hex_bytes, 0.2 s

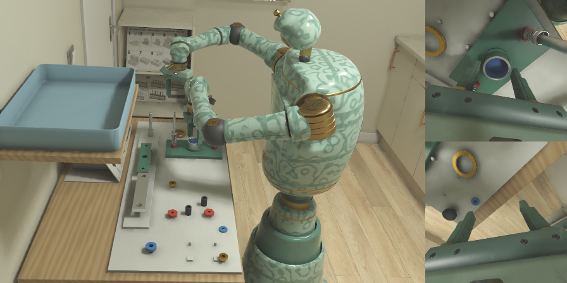R -91 821 1812, 1 100 1, -88 0 47, 84. L -10 893 1582, 1 100 0, 54 0 -84, 58. Base. Camera 964, 3 50 87, 100 -7 0

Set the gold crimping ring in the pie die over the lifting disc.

88D79786C8008008003C37D587A7767FA7EE78F788800800800
